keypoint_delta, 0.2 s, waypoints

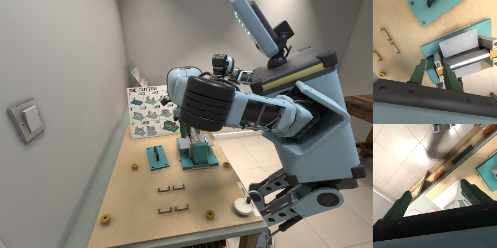R 182 318 1021, 0 100 0, -36 0 -93, 110. L -12 349 642, 1 100 1, 43 -1 90, 38. Base. Camera 1359, -1 43 90, 100 3 0

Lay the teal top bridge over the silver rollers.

R500500500 L477503508481501506516500495 B500500500
